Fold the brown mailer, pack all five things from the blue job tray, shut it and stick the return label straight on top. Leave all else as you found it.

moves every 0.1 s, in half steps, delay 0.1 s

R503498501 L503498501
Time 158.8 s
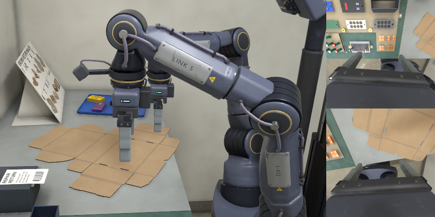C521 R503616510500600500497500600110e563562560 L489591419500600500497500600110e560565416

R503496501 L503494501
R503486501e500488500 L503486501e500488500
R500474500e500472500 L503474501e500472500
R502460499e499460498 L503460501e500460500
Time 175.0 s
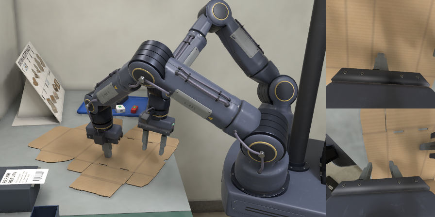C521 R502652530491600503406490534050e548542570 L462660536508597525594501467000e499560472

R543532552507500517500
R524524564506500515500
R511516555505500513500e516486496
R496504536504500512500
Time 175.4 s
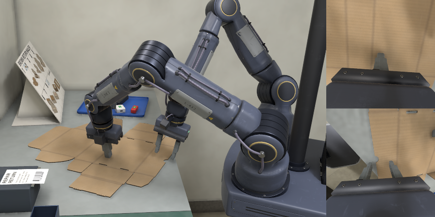C521 R511658539479598507408478533050e554536566 L462660536508597525594501467000e499561472

R486494521504500507500
R482474509503500505500
R481458507504500507500
R477452508
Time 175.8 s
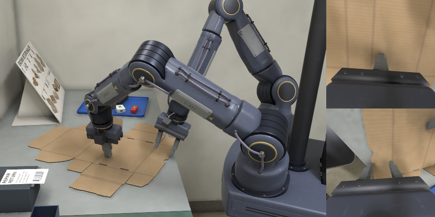C521 R509657544473596510410472532050e556535567 L462660536508597525594501467000e499560472

R472454510
R464462514
R456468516
R448480518
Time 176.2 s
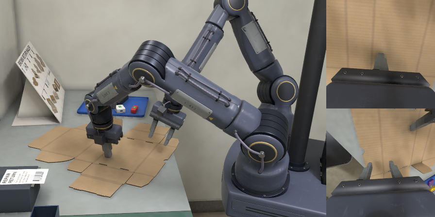C521 R503647546471595511410469532050e560532572 L462660536508597525594501467000e499560472

R443494521
R441510522
R445520520
R456526516
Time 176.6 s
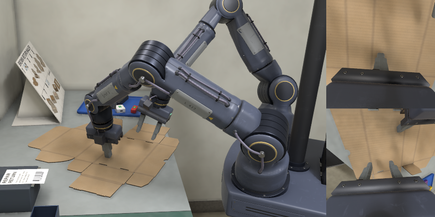C521 R491645550471595511410470532050e556536575 L462660536508597525594501467000e499560472

R468528512
R478528509
R483528507
R491532505
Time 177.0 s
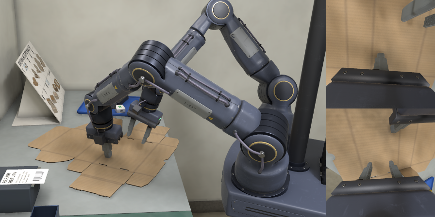C521 R484651553471595511410470532050e550541575 L462660536508597525594501467000e499560472

R495538503
R498526501
hold
hold
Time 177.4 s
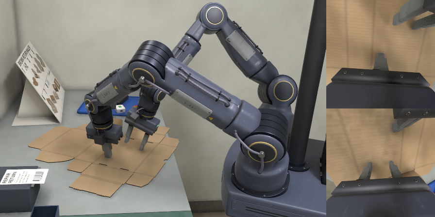C521 R482658554471595511410469532050e545545574 L462660536508597525594501467000e499560472

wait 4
R500500500
hold
hold
hold
R532470506499500503500 L504526498
R568446510500500504500 L504528498
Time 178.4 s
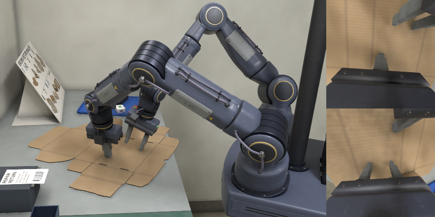C521 R483658554471595511410469532050e545545574 L462660536508597525594501467000e499560472

R601456513501500506500
R620488514503500505500
R629506518504500507500e567452472
R622516518504500507500
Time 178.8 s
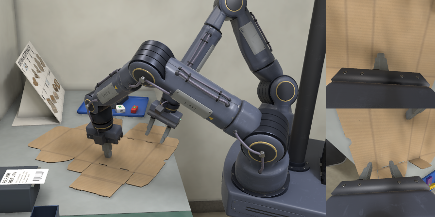C521 R504651556467594512412465531050e560533573 L462660536508597525594501467000e499561472

R578536511504500507500e506490454
R530556505503500505500e453524479
R499552503e442536505
R487530505e465524511
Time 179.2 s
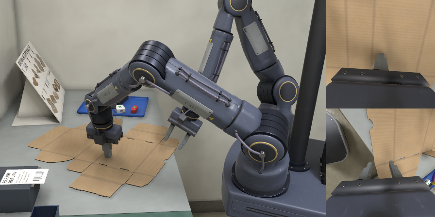C521 R517659559462592514414460530050e562530566 L462660536508596525594501467000e499561472

R485508506e488510502
R485502506e496504500
R488492504e505496497
R495484503e518488491
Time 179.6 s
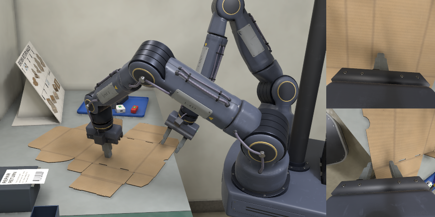C521 R514661560462592514414460530050e557534568 L462660536508597525594501467000e499561472

R493468504499500498500e532476483
R487456505498500496500
R477448508497500495500
R468448508496500493500
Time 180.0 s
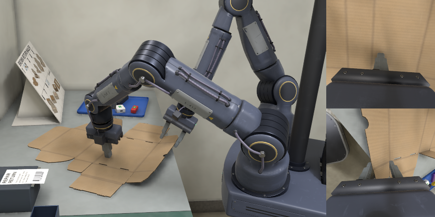C521 R513655560465593513413462531051e563530566 L462660536508596525594501467000e499560472

R458452511495500491500
R453460513495500491500
R444472518
R437486522
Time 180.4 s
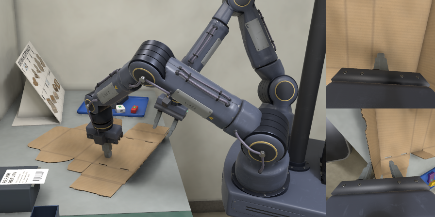C521 R506646563471595511410469532051e567529578 L462660536508597525594501467000e499560472

R435504523
R437518522
R447526519
R458530515
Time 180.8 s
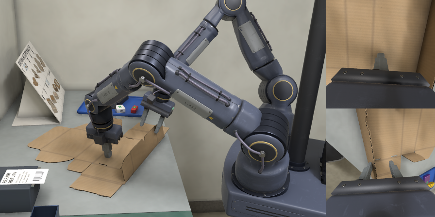C521 R494647567472595510410470532050e561534582 L462660536508596525594501467000e499560472

R470532511
R480532508
R487536505
R489548506
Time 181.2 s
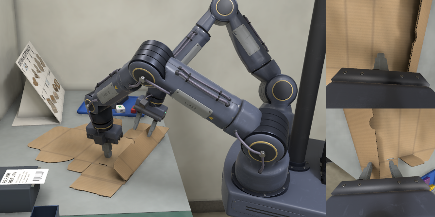C521 R489651569471595510410469532050e555538582 L462660536507596525594501467000e499560472

R491552505
R495546503500500500500
hold
hold
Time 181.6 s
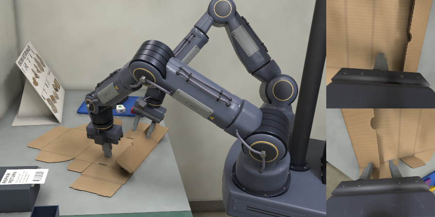C521 R488653569471595510410470532048e553540583 L462660536507596525594502467000e499561472

R499540503
hold
hold
hold
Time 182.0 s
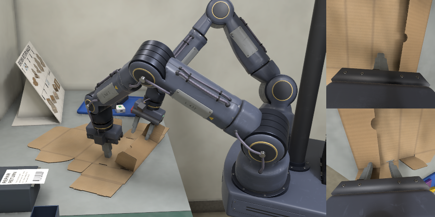C521 R487655569471595510410469532048e552541582 L462660536508596525594501467000e499561472

hold
hold
hold
R506518499
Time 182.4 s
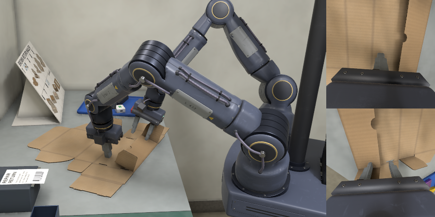C521 R487655569470595510410469531048e552541582 L462660536508596525594501467000e499561472

R511492492498500492500
R523462484496498484500
R550448470492498480500
R575448459491500478487
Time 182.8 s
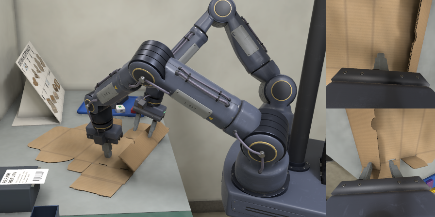C521 R490650567478597508408476531050e554540584 L462660536508597525594501467000e499561472

R577440471494500485500
R567432490499500494460 L505528497
R587452507501500502460
R608484513500500504460
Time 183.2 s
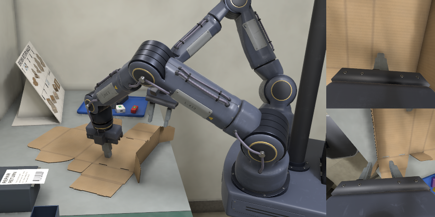C521 R505638563486599505407485532046e566533586 L462660536508596525594501467000e499560472

R582500511500500504461
R531502504
hold
hold
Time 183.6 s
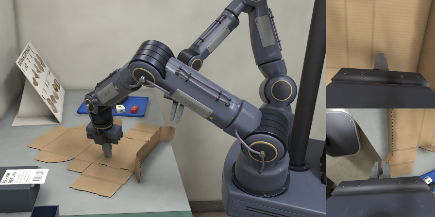C521 R518637564483598505407482532010e580527588 L462660536508597525594501467000e499560472

hold
hold
hold
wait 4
R499536498
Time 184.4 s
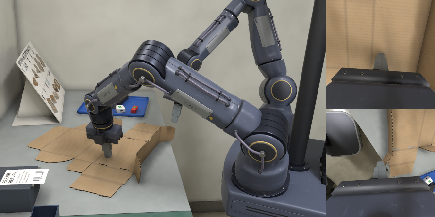C521 R518637564483598505407482532000e580527588 L462660536508597525594501467000e499560472

R499572498
R500592500
R500586500
R502566499
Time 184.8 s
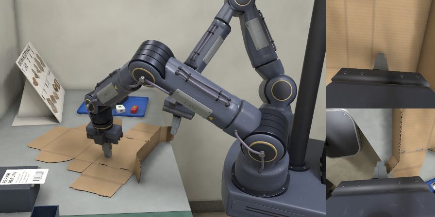C521 R518652564484598505407483532000e570530586 L462660536508597525594501467000e499560472

R500542504
R496520527
R489506553
R474500563
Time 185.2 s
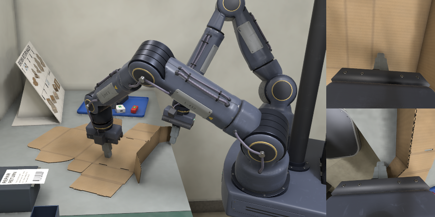C521 R517660568483598505407483532000e562535584 L462660536508596525594501467000e499560472

R456500559
R446500544501500497500
R444498527500500496500
R438498507498500492500
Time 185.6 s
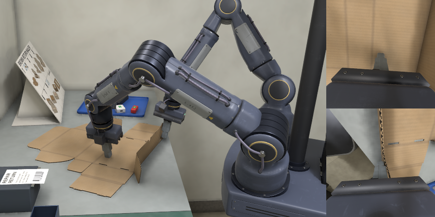C521 R508660578485599505407484532000e562538592 L462660536508597525594501467000e499560472

R435500491496500488500
R435500471494500485500
R443500455493500486500
R457500443489500488500
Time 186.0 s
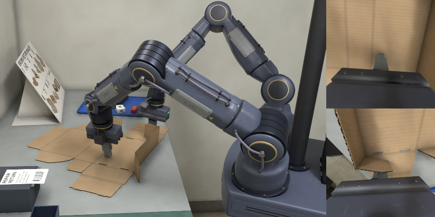C521 R495659576494600502406493532000e554546595 L462660536508597525594501467000e499560472

R477500442486500489500
R492498437482500491500
R509498435482498491500
R526500441485498492500
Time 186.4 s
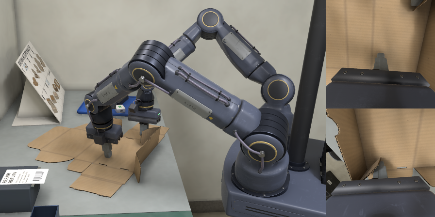C521 R491659563501600491405504532000e547552593 L462660536508597525594501467000e499560472

R536500452486498494500
R526500473
R505498488496500500500
R468496494494502505500
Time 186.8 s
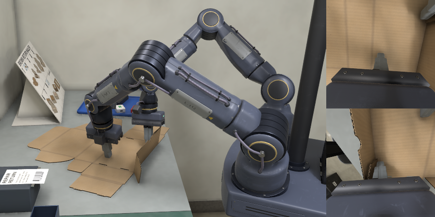C521 R496659556504599484405509531000e547553594 L462660536508597525594501467000e499560472

R427494495490502512500
R403492501489504517500
R414492500490502519500
R476498497493502513500
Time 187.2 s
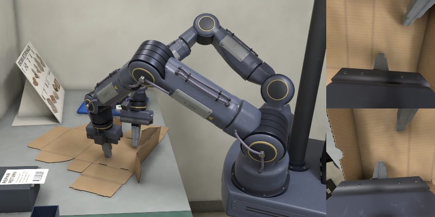C521 R481658555496597477405503532000e544557595 L462660536508597525594501467000e499560472

R530508493 L505520497
R542522494 L505486497
R521532496 L505446493499496498500
R506524499 L509414475495476496500
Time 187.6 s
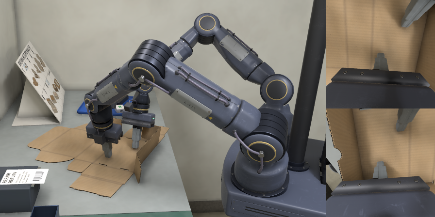C521 R484660554492597475405500532000e545557597 L462658536508597524594500467000e499560471

R506522499 L515412451491454491500
L519430436488438490500
L521440428487428489500
L529454431488426490500
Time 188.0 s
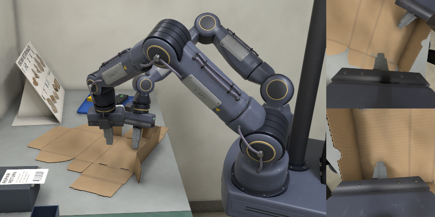C521 R484660554491597475405499533000e545557597 L465642526506598521600494501000e508547466

L541464436489424492500
L558478447492424497500
L574490455493422504500
L583500464495424507500
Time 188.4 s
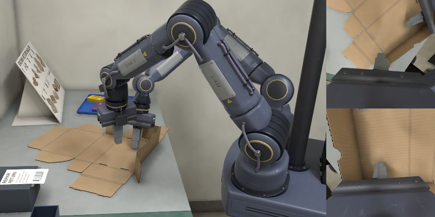C521 R484660554491597476405499533000e545557597 L475636514499599516584492553000e522534462

L586504466496424509500
L590506465496424509500
L586506466495428507500
L554504479497454504500
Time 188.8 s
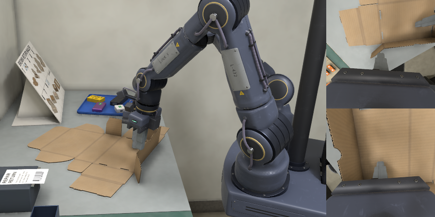C521 R484660554491597476405499533000e545557597 L493637506486599509545499589000e538525461

hold
hold
hold
hold
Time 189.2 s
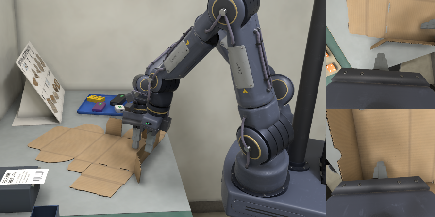C521 R484660554491597476405499533000e545557597 L497637505484598506532500595000e544523461

hold
L502536499
L503572501
L502590499
L501584502
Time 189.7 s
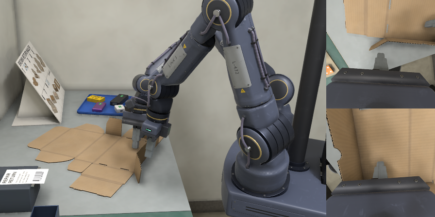C521 R484660554491597476405499533000e545557597 L497644505484599506532500595000e539524466

L502566499
L498542496
L479518482
L457506468
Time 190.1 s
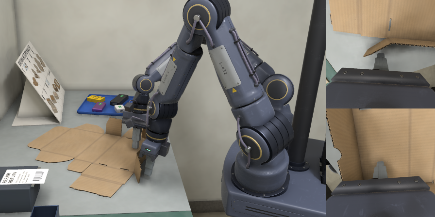C521 R484660554491597475405499533000e545557597 L497658504484599506532500595000e531530478

L441500472
L432498486
L434498503499498498500
L441500517497498495500
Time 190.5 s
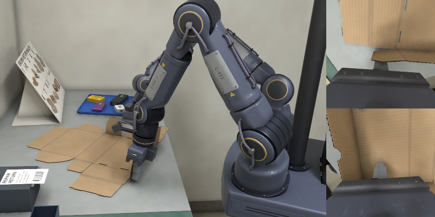C521 R484660554491597476405499533000e545557597 L486659500484599506533500595000e524533472

L450500535495500491500
L458498549496500488500
L470498563495500487500
L486500568497500486500
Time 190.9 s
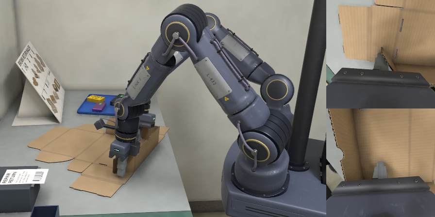C521 R484660554491597476405499533000e545557597 L475659506490599503532500595000e517539473

L506500567502502486500
L517500559507500483500
L535498554509500482500
L547500543509500482500
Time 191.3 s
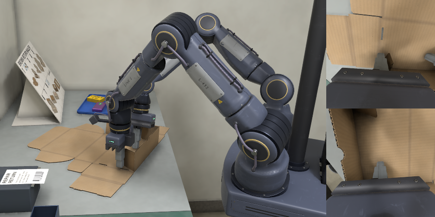C521 R484660554491597476405499533000e545557597 L475659519501600504532496595000e512544479

L557500531508502485500
L556500516506502486500
L539498507
L510498502
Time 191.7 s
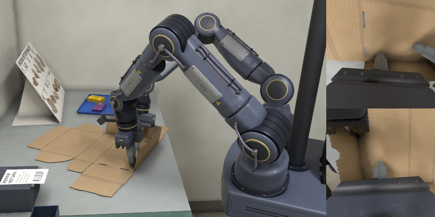C521 R484660554491597476405499533000e545557597 L485659526513599509532487594000e512545478

L472500510503500505500
L433498519506498511514
L413486518505498513508
L412472508502498512525
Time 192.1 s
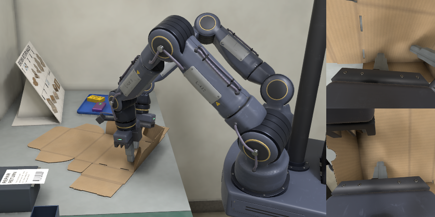C521 R484660554491597475405499533000e545557597 L480659529510599511532486594000e510546479

L414450491497498511500
L418440473494500505531
L411458458495500503500
L406492450496500502530
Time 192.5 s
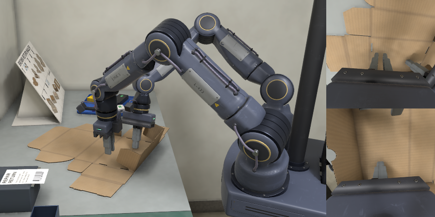C521 R484660554491597475405499533000e545557597 L462650527504599510532490594020e509548478

L404522446496500502500
L411534450
L445526468
L480510488
